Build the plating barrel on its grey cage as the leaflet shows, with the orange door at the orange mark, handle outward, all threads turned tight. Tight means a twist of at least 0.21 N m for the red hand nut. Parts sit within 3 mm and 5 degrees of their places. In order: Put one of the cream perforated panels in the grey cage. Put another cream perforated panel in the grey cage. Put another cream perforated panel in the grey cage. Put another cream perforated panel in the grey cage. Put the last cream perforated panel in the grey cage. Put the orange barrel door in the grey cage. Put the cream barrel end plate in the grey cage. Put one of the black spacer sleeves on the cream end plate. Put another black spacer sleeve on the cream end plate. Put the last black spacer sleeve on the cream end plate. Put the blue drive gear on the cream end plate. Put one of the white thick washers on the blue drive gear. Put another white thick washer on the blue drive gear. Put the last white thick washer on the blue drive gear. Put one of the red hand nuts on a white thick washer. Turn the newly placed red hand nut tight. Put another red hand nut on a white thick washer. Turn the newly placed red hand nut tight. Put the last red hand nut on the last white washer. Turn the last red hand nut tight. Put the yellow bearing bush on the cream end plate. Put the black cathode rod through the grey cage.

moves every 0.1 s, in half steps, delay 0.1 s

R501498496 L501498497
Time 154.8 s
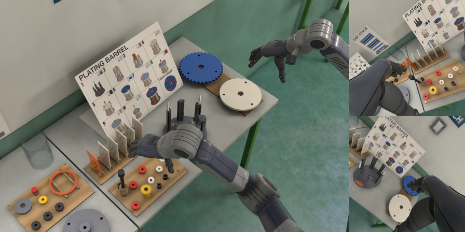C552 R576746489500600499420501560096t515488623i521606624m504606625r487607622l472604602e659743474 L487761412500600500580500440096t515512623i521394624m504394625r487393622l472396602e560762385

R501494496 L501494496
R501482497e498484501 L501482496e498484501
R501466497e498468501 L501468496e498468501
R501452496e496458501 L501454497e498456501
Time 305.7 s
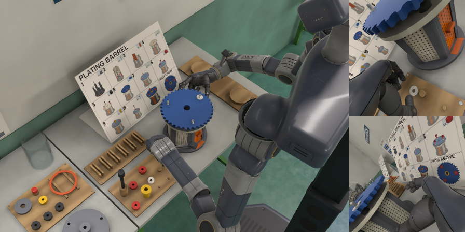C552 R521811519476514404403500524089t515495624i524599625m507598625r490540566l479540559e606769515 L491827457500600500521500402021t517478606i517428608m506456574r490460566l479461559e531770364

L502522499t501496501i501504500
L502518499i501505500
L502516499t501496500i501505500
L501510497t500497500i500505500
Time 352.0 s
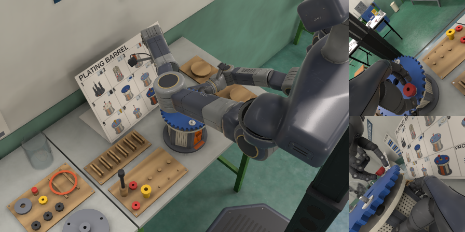C552 R516811500476513404403500524087t515493624i521595625m504595626r487595621l472591608e612775503 L496787492500600500441500581035t515478624i524429625m506428625r490460565l479461559e499723444

L503498497500434500500
L501500496500408500500
L501500496500400500500e456526424
L501498496500400500500
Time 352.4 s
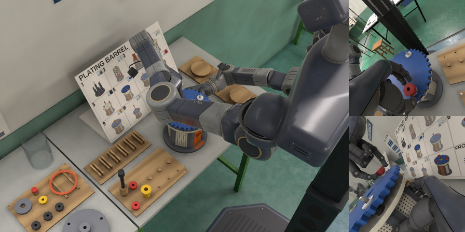C552 R516811500476513404403500524087t515493624i521595625m504595626r487595622l472591608e612775503 L496787492500600500409500541035t515478624i524428625m506428625r490460566l479461559e494726437

L501498496502402499500
L503498497502402499500
L503498497502400499500e487544399
L501498497502400499500
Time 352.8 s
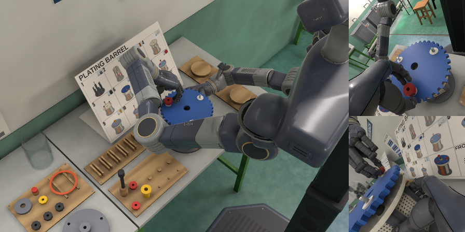C552 R516811500476514404403500525087t515493624i521595625m504595626r487595622l472591608e612775503 L496787492500600499405500468035t515478624i524428625m506428625r490460566l479461559e487735416

L501498497500400500500
L504498499500402500500e510532423
L504498499500404500500
L502500499502406499500
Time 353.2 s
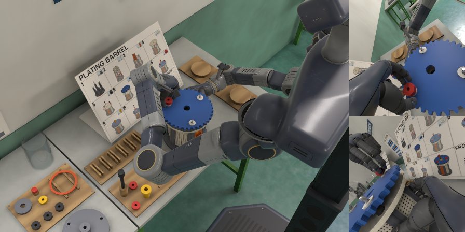C552 R516811500476514404403500525087t515493624i521595625m504595626r487595622l472591608e612775503 L496787491500600499444499417035t515478624i524428625m506428625r490460566l479461559e488743396

L502500499502410499500
L504498499500410500500
L504498499500408500500
L503500501500404500500
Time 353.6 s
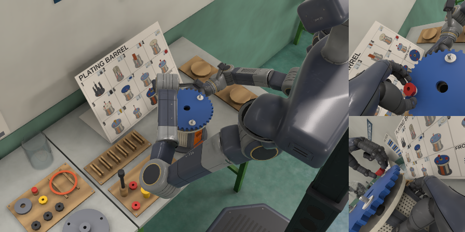C552 R516811500476514404403500525087t515493624i521595625m504595626r487595622l472591608e612775503 L496786491500600500519500402035t515478624i524428625m506428625r490460566l479461559e492749389

L500500500498402501500e525530557
L500500500498400501500
L502502499498400501500e522514585
L501502497496410501500t500495500i500505500m500505500
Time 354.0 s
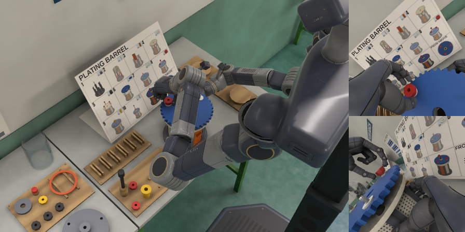C552 R516811500476514404403500524087t515493624i521595625m504595626r487595622l472591608e612775503 L496786492501600501580500440035t515478624i524428625m506428625r490460566l479461559e498757399

Rr501496500 L501500497497442503500i500509500
L503500497498476501500t500495500i500504500m500505500
R501498497 L501500496498498501500t499495500i500504500m500505500
L501500496498520501500t500498499i499501500m500502499
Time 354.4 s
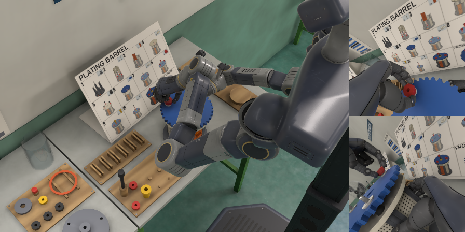C552 R516811500476513404403500524087t515493624i521595625m504595626r488595621l472591608e612775503 L496786492500600501596500471026t515475625i524435625m506432626r490460566l479461559e502758411

L501502496498558501500t501487496i499507498m500507497r500500498l500500499e483494449
L501502496497588499500t502476492i498511497m500511495r500500497l500500497
L501500496500600500500t501472490i498513496m500513495l501500497e473482418
L501498496502602499500i498513496r500500497
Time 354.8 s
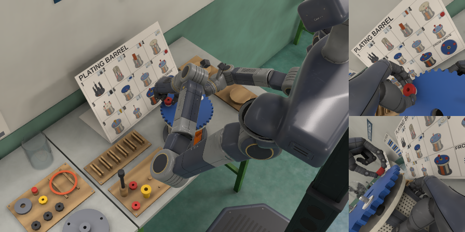C552 R516811500476513404403500524087t515493624i521595625m504595626r488595621l472591608e612775503 L496787492500600499572499430021t517472624i524436625m506435625r490460564l479461557e499757401

L501498496502600499500i498514496m499513495r500500497l501499498
L499498498500598500500t499475491i498513496l500500498
L499498498500596500500t499476492m499513495r500500497l500500498
L499500498502594499500t498479493i499511496m500511496l500500498
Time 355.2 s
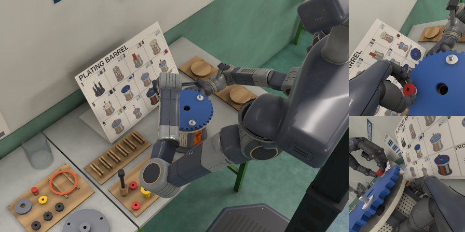C552 R516811500476514404403500524087t515493624i521595625m504595626r488595621l472591608e612776503 L496787492499600499505499400021t517471624i523436625m505435625r491460561l479461555e492749389

L499500498501594497500t498481494i499510497m500510497r500499497l500499498
L499498498499596498500t497483494i499508497m501508497l500499498
L499498498500598500500t497484495
L500500500502600499500r499499498l500499499e489462586
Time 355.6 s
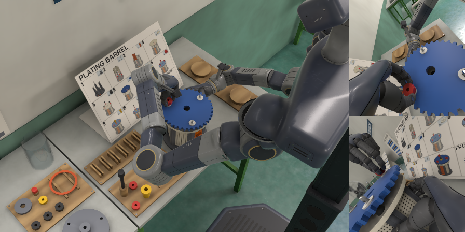C552 R516811500476514404403500524087t515493624i521595625m504595626r488595621l472591608e612776503 L496787491500600499446499416021t517471624i524437625m506434625r491459558l479460553e488742395

L500498500500602500500t498482494i498509497m499510496l500499499
L500498500500604500500t499480494i498509497r499499499
L500498500499604498500t499479493i498510497m499511496r500498499l500499499
L503498501500602500500t499478493i499511497m500512496e527452613
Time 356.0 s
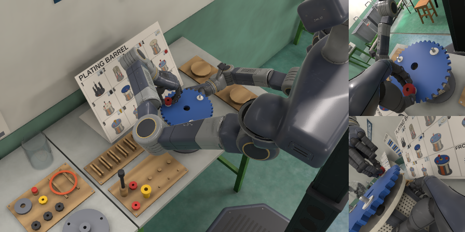C552 R516811500476514404403500525087t515493624i521595625m504595626r488595621l472591608e612775503 L496787491499600500403499476021t516471624i523436625m506434625r490458556l478459551e487734415

L503498501500602500500
L503498501500600500500t499481494i499510497m500510496
L504498501498572501500t499492498i499504499m500504499
L504498499498538501500t500501500i499499500m499500500
